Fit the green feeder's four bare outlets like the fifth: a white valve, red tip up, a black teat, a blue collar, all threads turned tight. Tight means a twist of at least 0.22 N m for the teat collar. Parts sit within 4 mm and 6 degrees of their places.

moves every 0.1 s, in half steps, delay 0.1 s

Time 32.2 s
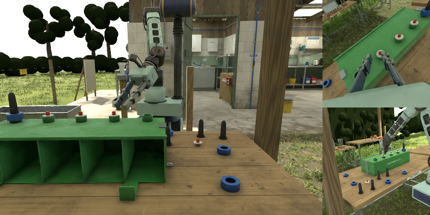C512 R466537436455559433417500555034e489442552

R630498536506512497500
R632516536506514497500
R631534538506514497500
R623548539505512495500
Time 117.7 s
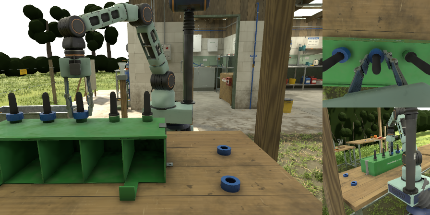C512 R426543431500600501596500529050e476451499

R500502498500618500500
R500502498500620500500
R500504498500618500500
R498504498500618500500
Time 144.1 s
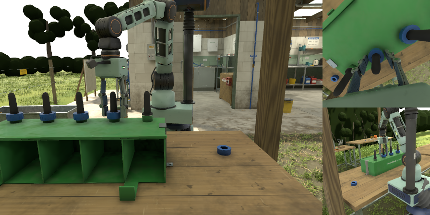C512 R456544430500600500404499529061e503447500

R500498500500388500500
R500498500500384500500
R498500500500384500500
R500500500500384500500
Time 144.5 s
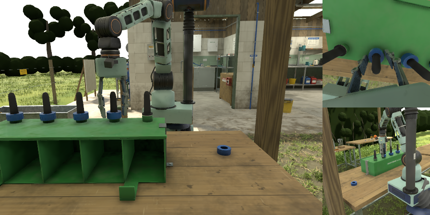C512 R456543430500600501414500449061e499446502

R500500500500384500500
R500500500498384500500
R500500498498384500500
R500500500500384500500
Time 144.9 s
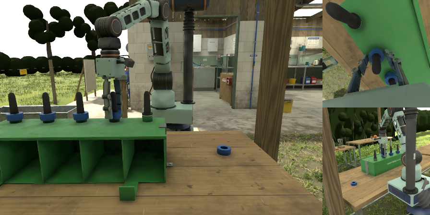C512 R456543430500600500483500401061e496445504

R500500500500382500500
R500500500500384500500
R500500500500382500500
R500500500500384500500
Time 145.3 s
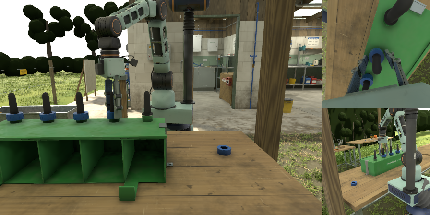C512 R456543430500600500565500424061e493445505

R500500500500384500500
R500500500500384502500
R500500500500384500500
R500500500500382500500
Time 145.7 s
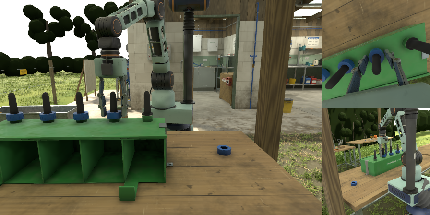C512 R456544430500600500599501490061e490445506

R500500500500382500500
R500500500500384500500
R500500500500384500500
R500500500500384500500
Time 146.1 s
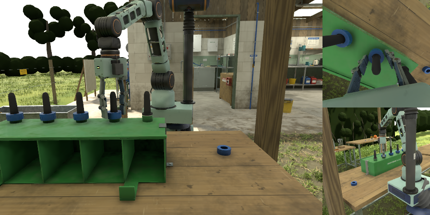C512 R455544430500600501564500577061e488445507

R500500500500384500500
R500500500500392500479
R500500500500430500500
hold
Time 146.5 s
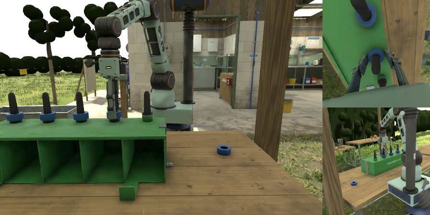C512 R456544430500600501488499599060e485445508

hold
hold
hold
R500500502500508500500
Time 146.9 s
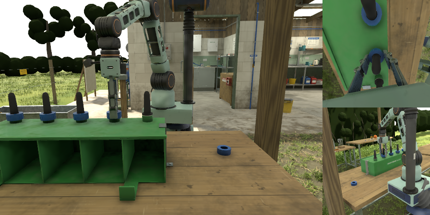C512 R456544430500600501484499599049e485445508

R500500502500548500500
R500500502500592500500
R500500502500614500500
R500500502500618500500
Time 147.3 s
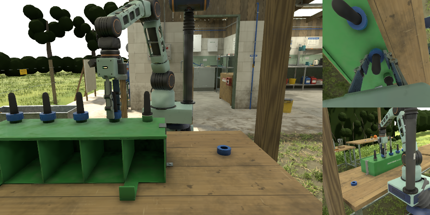C512 R456544430500600501529499596049e486445508

R500500500500618500500
R500500500500618500500
R500500500500618500500
R500500500500616500500
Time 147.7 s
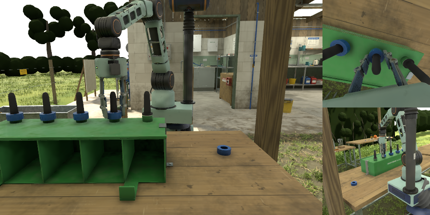C512 R456544430500600501592500540049e488445507

R500502500500618500500
R500502500500618500500
R500502500500618500500
R500502500500616500500
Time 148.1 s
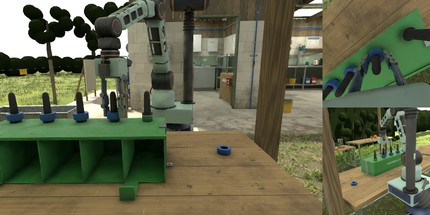C512 R456544430500600500589500455049e491445506

R500502500500618500500
R498502500500616500500
R498502500500618500500
R500502500500616500500
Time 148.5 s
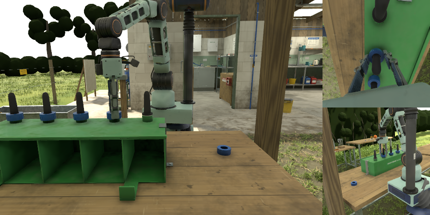C512 R456544430499600500533500406049e493445504

R500502500500616500500
R500502500500616500500e521504489
R498500500500616498500
R498500502500618498500
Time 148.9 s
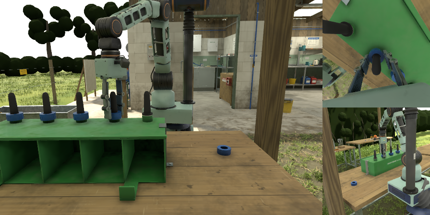C512 R456544430499600500440500420049e497445503

R500498502500616500500
R500496500502618500500
R500496502502618500500
R500494502500608498500
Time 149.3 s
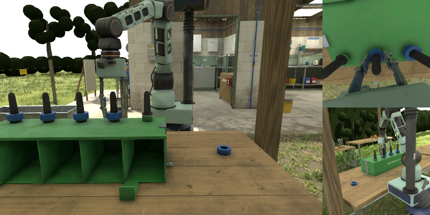C512 R456544430499600500400499495049e501446501

R500494502500566498500
R500494502500524500500
hold
hold
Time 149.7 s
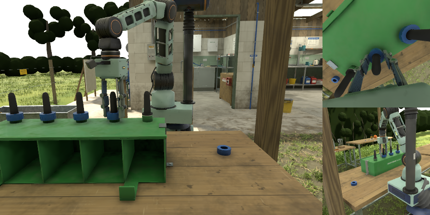C512 R456544430499600500407499536049e503447500

R500494502500500498512
hold
R500496500500498500500
hold
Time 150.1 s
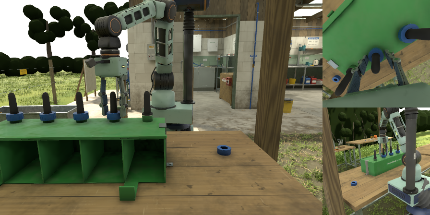C512 R456543430500600500407500536061e503447500

R500502500500492500500
R500504500500450500500
R500506500500406500500
R500506500500384500500
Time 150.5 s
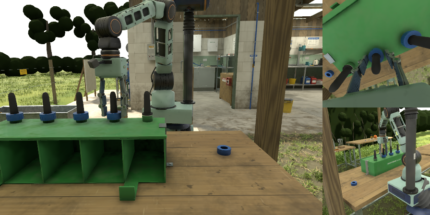C512 R456543430500600500402499521061e502446500

R500502500500380500500
R500500500500380500500
R500500500500378500500
R500500500500380500500
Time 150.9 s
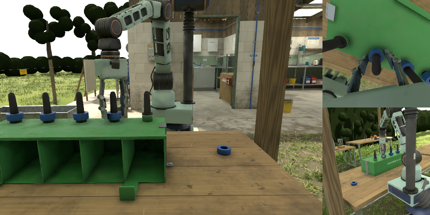C512 R456544430499600501429500429061e498446502

R500500500498380500500
R500500500498380500500
R500500500500382500500
R500500500502380500500
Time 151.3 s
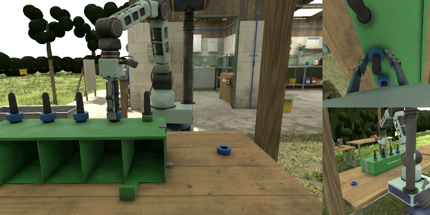C512 R456544430499600500511500401061e495445504

R500500500500380500500
R500500500500382500500
R500500500500386500479
R500500500500430500500
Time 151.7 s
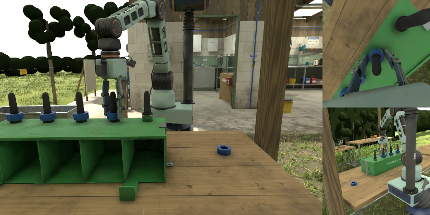C512 R456544430500600500584500446061e492445505

R500500500500476500500
hold
hold
hold
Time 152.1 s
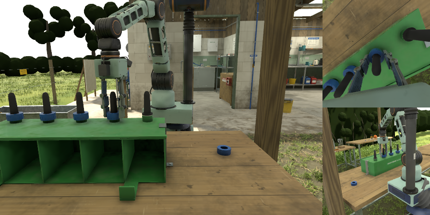C512 R456544430500600500594500465050e491445505

R500498500500508500500
R500492500500550500500
R500486500500594500500
R500484500500616500500
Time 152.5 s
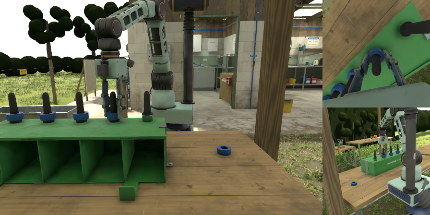C512 R456544430500600500582500443049e491445505

R498484500500620500500
R498484500500622500500
R498484500500620500500
R500484500500620500500
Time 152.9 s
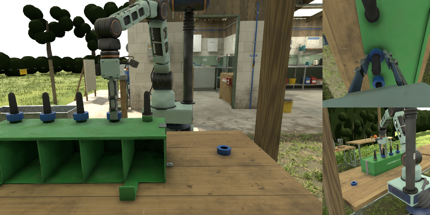C512 R456544430500600501507501400049e494445504

R500484502500620502500
R500484502500622502500
R500484502500622500500
R500484502500622500500
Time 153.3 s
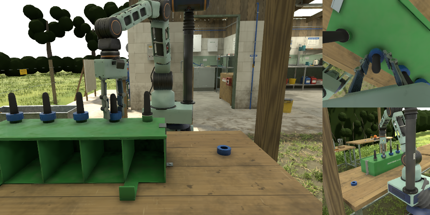C512 R456544430500600501426500433049e497445503

R500486502500620500500
R500488500500624500500
R500492502500618500500e525506490
R500496502500576500500
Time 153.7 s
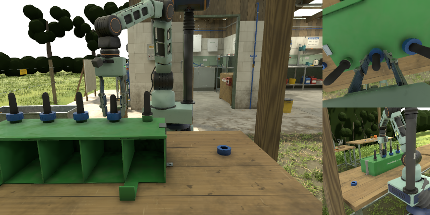C512 R456543430500600500401500512051e500446501

R500498502500532502500
hold
hold
R500500502500502500517
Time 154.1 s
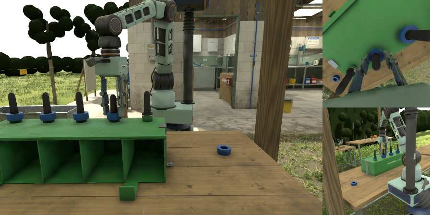C512 R456542430499600500406499535049e503446500

hold
hold
hold
hold
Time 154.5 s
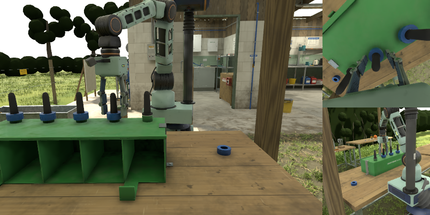C512 R456542430499600500406499535067e503446501

hold
R507494521502486500512
R519486546502466500500
R536478570500436500500
R556478581500412500500
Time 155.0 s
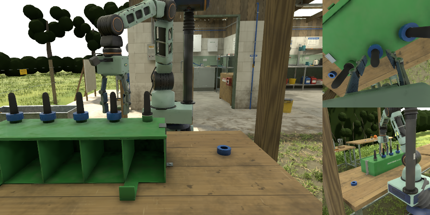C512 R458541435499600501403499524075e503444506

R580484575500398500500
R596492561500394500500
R608498545502392500500
R611504528502392500500
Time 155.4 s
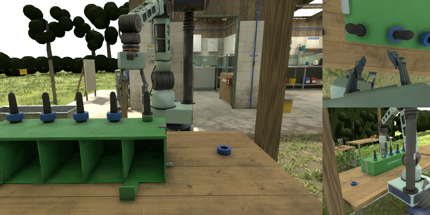C512 R473538450499600499411499454078e499438530

R615512514502392500500
R618516503502394500500
R616522491502392500500
R613530482502392498500
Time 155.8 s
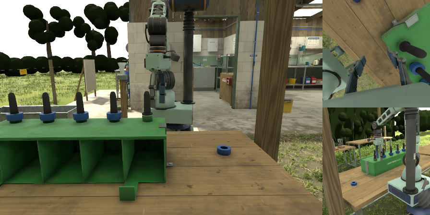C512 R495539454499600499463499407078e499437536

R609538474502394498500
R605544469502394498500
R602552467500392498500
R598556468500392498500
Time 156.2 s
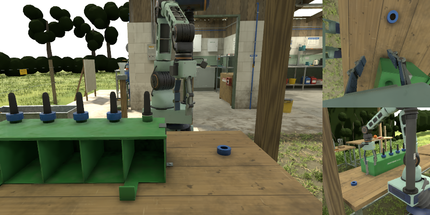C512 R522548449499600501551501414078e507439526

R597560470500392498500
R593562470500394498500
R589560471500398498500e548530441
R581552470498408498500e543530447
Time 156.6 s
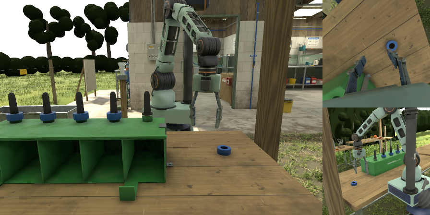C512 R543561442499600501597502477078e517444511

R565540474498426498500
R541526478500450498500
R520512487500474498500
hold
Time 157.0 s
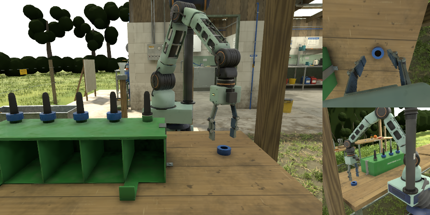C512 R557570437498600501595501532078e525450501

hold
hold
hold
hold
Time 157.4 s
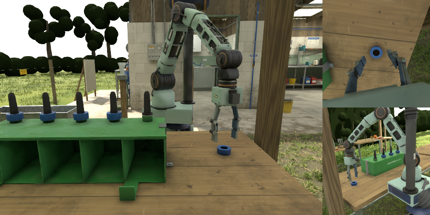C512 R558570436499600500593501536078e525450501

R500520500
R500540500500500500486
R500548498
R500542498
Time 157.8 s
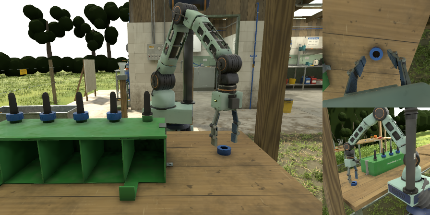C512 R558576436499600501593501536076e526451499

R500530500
R500520500
R500510502
R500504500
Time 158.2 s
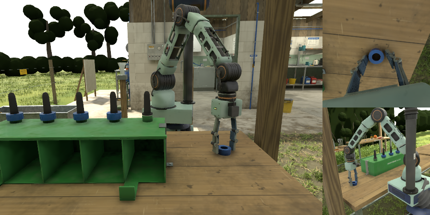C512 R558582436499600500593501536064e528454495

hold
R500500500
hold
hold
R500500500500500500476
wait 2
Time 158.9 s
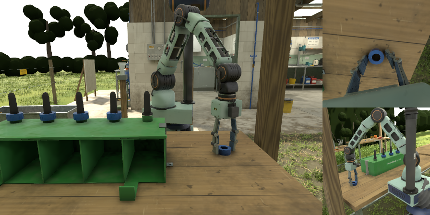C512 R558582436499600500593501536064e528454495

hold
hold
hold
R490488499500488500500
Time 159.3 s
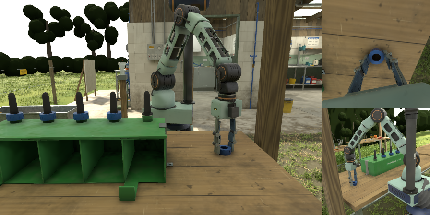C512 R558582436499600500593501536049e528454495

R471468498500468500500
R449442497500446500500
R431418496500424500500
R419402496500410500500
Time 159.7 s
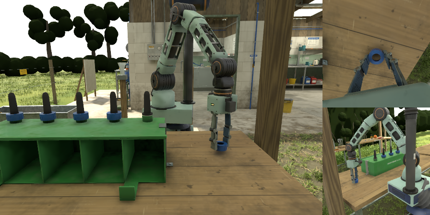C512 R552575436499600500583501556049e522450498

R410396495500402500500
R410396495502400502500
R410394493502398502500
R410396491500400502500
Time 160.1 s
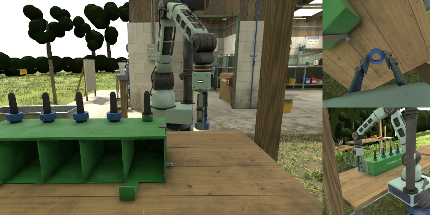C512 R533553435500600500527500596049e508443509

R406396489500398502500
R404400490500398502500
R401406488500400502500
R399418486500404502500
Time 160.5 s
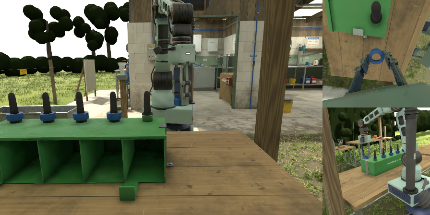C512 R513531433500600500453500588049e502440518

R397436485500408502500
R407462485502422502500
R424490489500440502500
R452506493500462500500
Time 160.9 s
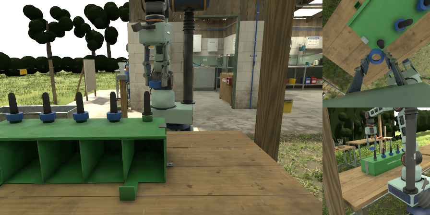C512 R492516431500600500409500541049e498440518

R479504497
R496502499500496502500
hold
hold
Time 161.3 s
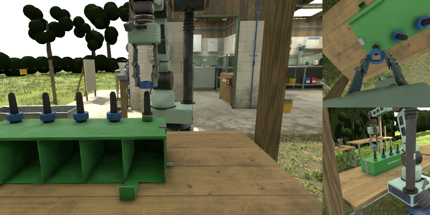C512 R485517430499600501403499525049e497440517

hold
hold
hold
R500502498
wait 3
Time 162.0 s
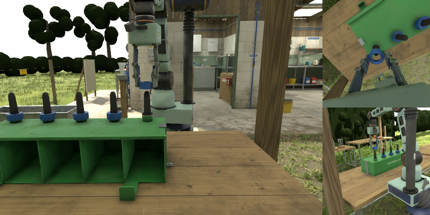C512 R485518430499600501403499525049e497440517

R502520502
R502544502
R502564502
R500574500
